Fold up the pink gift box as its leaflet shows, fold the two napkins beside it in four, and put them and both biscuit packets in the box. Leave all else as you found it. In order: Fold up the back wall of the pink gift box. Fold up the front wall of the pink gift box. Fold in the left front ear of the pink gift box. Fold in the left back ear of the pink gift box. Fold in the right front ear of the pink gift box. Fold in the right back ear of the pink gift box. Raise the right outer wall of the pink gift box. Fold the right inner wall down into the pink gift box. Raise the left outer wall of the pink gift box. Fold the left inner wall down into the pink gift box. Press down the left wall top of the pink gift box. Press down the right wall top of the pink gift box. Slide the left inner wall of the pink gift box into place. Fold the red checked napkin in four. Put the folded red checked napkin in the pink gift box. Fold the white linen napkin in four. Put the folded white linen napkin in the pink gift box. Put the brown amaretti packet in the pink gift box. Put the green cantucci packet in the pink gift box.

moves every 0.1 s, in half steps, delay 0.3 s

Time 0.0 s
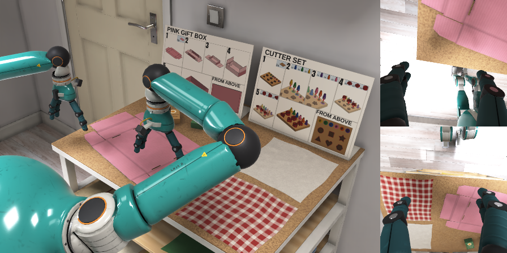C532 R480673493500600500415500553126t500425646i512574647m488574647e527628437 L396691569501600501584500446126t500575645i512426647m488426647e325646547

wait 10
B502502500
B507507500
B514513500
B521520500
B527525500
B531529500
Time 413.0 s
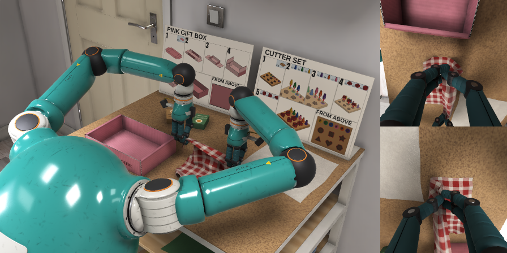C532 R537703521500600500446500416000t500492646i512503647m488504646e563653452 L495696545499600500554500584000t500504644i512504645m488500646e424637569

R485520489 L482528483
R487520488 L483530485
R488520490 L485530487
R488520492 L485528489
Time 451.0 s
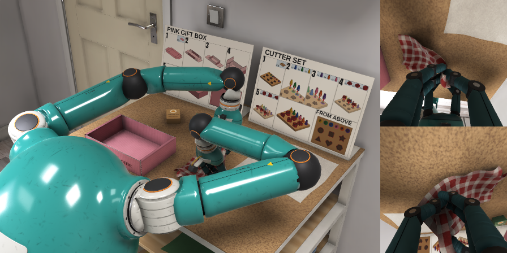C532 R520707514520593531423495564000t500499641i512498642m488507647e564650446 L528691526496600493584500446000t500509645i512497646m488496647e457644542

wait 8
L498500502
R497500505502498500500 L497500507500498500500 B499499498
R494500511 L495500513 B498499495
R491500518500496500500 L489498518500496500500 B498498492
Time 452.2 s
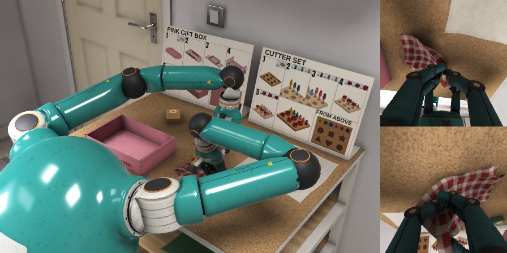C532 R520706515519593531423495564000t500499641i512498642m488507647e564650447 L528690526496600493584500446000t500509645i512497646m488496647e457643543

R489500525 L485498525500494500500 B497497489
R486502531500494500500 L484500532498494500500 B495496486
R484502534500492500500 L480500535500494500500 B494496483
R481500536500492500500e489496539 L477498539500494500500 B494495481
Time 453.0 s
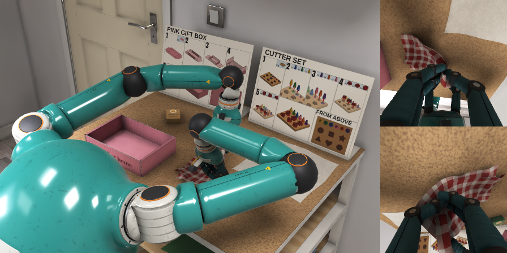C532 R520706515519593531423495563000t500499641i512498642m488507647e562651444 L528690527496600493584500446000t500509645i512497646m488496647e457643546

R477500547502490500500 L473500548500490500500 B493494478
R479500547502492500500 L473500550500492500500 B493495478
R478500543500492500500 L475500548500492500500 B493495479
R480500541500492500500 L478500541498492502500 B494495481
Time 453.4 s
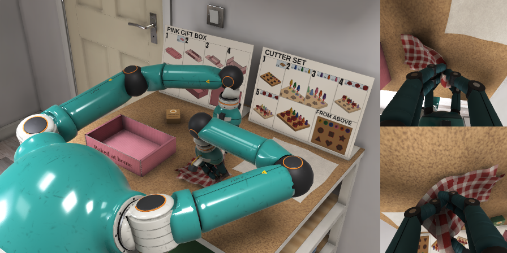C532 R520706515519593531423495563000t500499641i512498642m488507647e559652442 L528690527496600493585499447000t500509645i512497646m488496647e458644548

R483502536500494500500 L479500537498494502500 B494495483
R486502531500494500500 L482500534500494500500 B495496485
R487500527500494500500 L485500527 B496497487
R490500520502496500500 L490498520500496500500 B497498490
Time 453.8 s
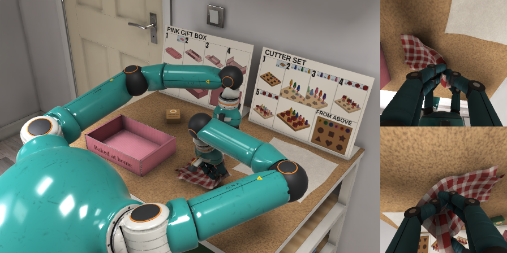C532 R519706515520593531423495563000t500499641i512498642m488507647e555653439 L528690527496600493585500447000t500509645i512497646m488496647e458644548

R495500513 L493500516 B498498493
R497500507 L495500507
L498500502
hold
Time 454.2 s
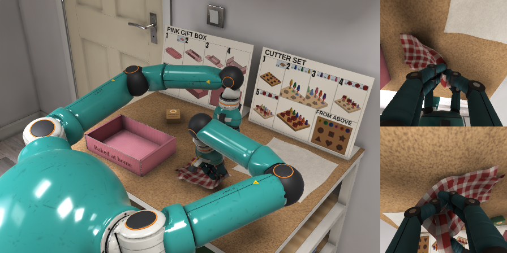C532 R520706515520593531423495563000t500499641i512498642m488507647e553654436 L528690526496600493584499446000t500509645i512497646m488496647e458644549

hold
hold
hold
Rt500513492i500493496m500482490
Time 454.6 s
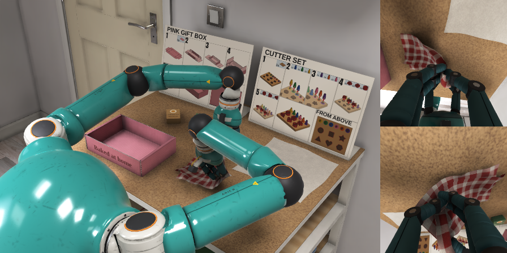C532 R520706515520593531423495564000t500499641i512498642m488507647e553654436 L528690526496600493584500446000t500509645i512497646m488496647e458644549

Rt500504498i500501500m500491495
Rt500492503i500511504m500502499
Rt500488504i500514504m500505500
Rt500486505i500514505m500505500
Rt500486505i500512504m500505500
Rt500496501i500504501m500502500
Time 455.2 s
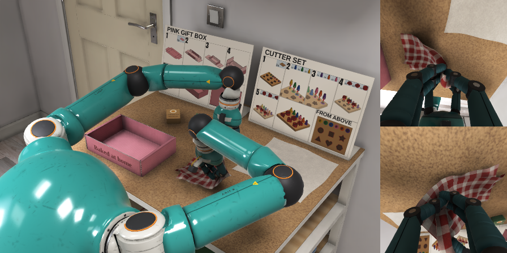C532 R520706515520593531423495564000t500498641i512501643m488508646e553654436 L528690526496600493584500446000t500509645i512497646m488496647e458644549

hold
Rt500499499i500503499m500503500
R498498498i500503500
R497496496t500497500i500504500m500503500
R497496495502498498500
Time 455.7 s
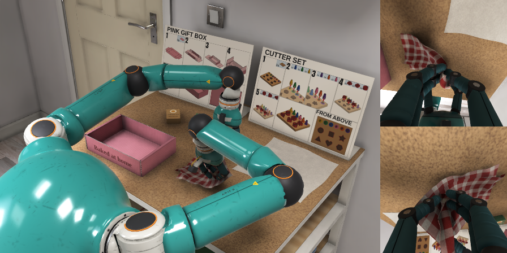C532 R520706515520593531423495564010t500485646i512512647m488513646e553654436 L528690526496600493584500446000t500509645i512497646m488496647e458644549

R495496493504498497500t500497500i500503500m500503500
R494496491504498497500m500502500
R494494489503496495500t500497500i500503500m500503500
R494492489505496493500
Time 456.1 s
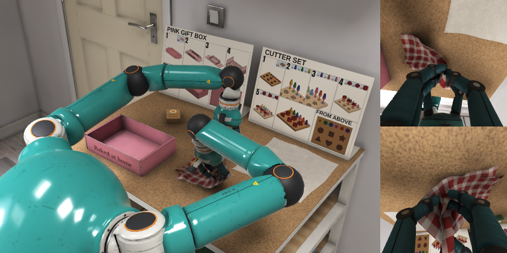C532 R519706514521592532422495563016t500483645i512516646m488516646e553653436 L528690526496600493584500446000t500509645i512497646m488496647e458644549

R493492485505496495500t500496500i500504500m500504500
R493492483505496495500
R492492481507496493500t500492500i500508500m500508500
R490490480507496493500
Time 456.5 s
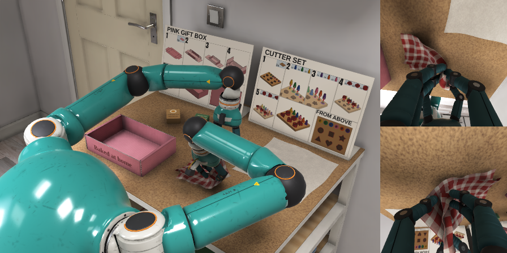C532 R518704511523590536421496561022t500480645i512519646m488519646e553653434 L528690526496600493584500446000t500509645i512497646m488496647e458644549

R492490479505496493500t500493500i500507500m500507500
R494490479505494493500t500492500i500508500m500509500
R495490476505494495500t500493500i500507500
R498490478505496495500t500491500i500510500m500510500
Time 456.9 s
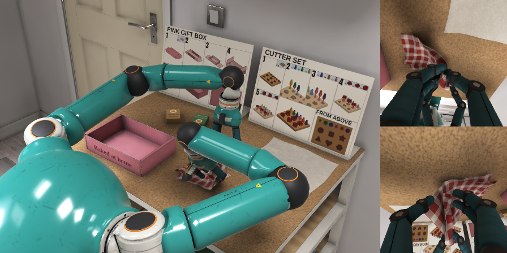C532 R516702507526587541419497558037t500472645i512526646m488526646e554651431 L528690526496600493584500446000t500509645i512497646m488496647e458644549

R500492480503498495500t500494500i500506500m500506500
R500494482503498495500t500492500i500509500m500509500
R499494484503498495500t500494500
R499496486504498497500t500493500i500507500m500507500
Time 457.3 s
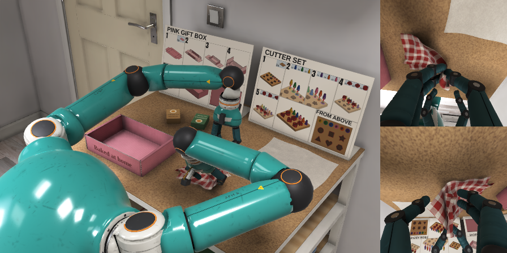C532 R515700502529584545417499555056t500463646i512536647m488536647e555650428 L528690526496600493584500446000t500509645i512497646m488496647e458644549

R500496490
hold
hold
hold
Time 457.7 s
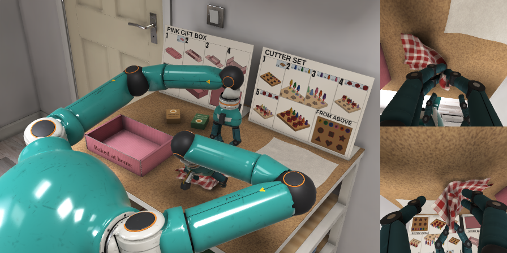C532 R515699499530582548416500554071t500455646i512543647m488543647e556649425 L528690526496600493584500446000t500509645i512497646m488496647e458644549

L500494500
L500486500
L498482500
L498478502
L498474502
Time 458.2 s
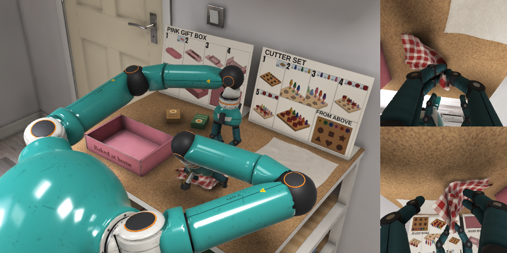C532 R515699499530583548416500554074t500454646i512545647m488545647e556649424 L528689526496600493584500446000t500509645i512497646m488496647e458644549

L498470502
L498468502
L498466502
L498466502
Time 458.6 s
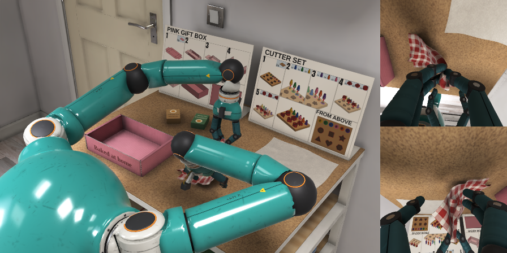C532 R515699499530583548416500554074t500454646i512545647m488545647e556649424 L527684527496600493584500446000t500509645i512497646m488496647e458642548

L498468502
L500472500
L500478500502500500500e498480492
L498482500e496474493
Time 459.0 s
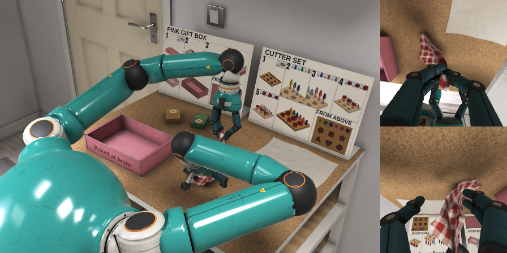C532 R515699499530583548416500554074t500454646i512545647m488545647e556649424 L527677527496600493584500446000t500509645i512497646m488496647e458638547

L498484502e497482495
Le499490496
L500496500
hold
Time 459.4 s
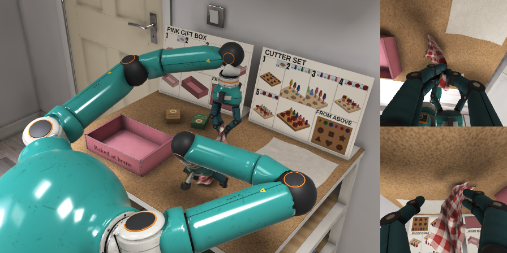C532 R515699499530583548416500554074t500454646i512545647m488545647e556649424 L527672527496600494584500446000t500509645i512497646m488496647e458634545

L500500500
hold
hold
hold
hold
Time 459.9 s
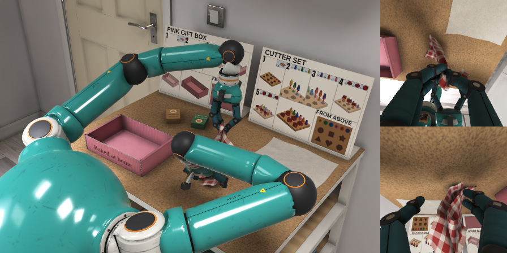C532 R515699499530583548416500554074t500454646i512545647m488545647e556649424 L527671528496600493584500446000t500509645i512497646m488496647e458633545

hold
R502492500502496498500t500498500i500502500m500502500
R504484497504492497500t500496500i500504500m500504500
R505478497505492497500i500504500m500504500
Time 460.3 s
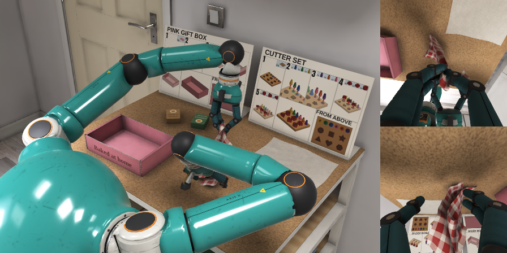C532 R515699499530583548416500554074t500454646i512545647m488545647e556649424 L527672528496600493584500446000t500509645i512497646m488496647e458633545

R508476498507492496500t500497500i500504500m500504500
R508474500507488496500t500496500i500504500m500504500
R509474502509486496500
R509472504511486496500t500494500i500506500m500506500
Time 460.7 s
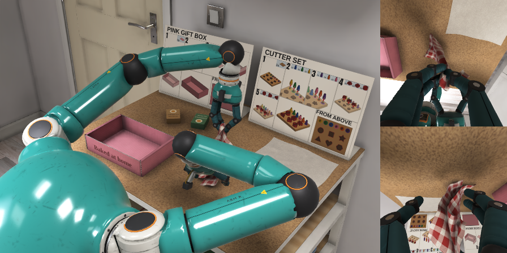C532 R516696498530581551414500550080t500451646i512548647m488548647e557648421 L527672528496600493584500446000t500509645i512497646m488496647e458633545

R509474506511484496500t500497500i500503500m500503500e503488463
R512478510511484494500t500492500i500508500m500508500e503492465
R511480512511484494500t500498500i500502500m500502500
R511486516509488496500t500494500i500506500m500506500
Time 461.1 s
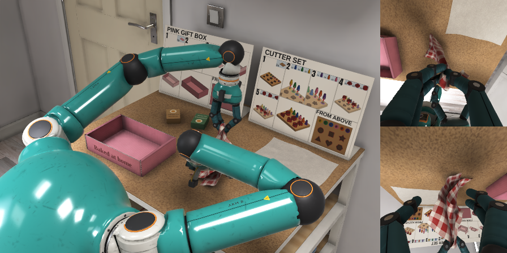C532 R518690499527576559409499542089t500446646i512552647m488552647e558647415 L527672528496600493584500446000t500509645i512497646m488496647e458633545

R511490522506492499500
R510496529t500497500
R511498533
R510498531
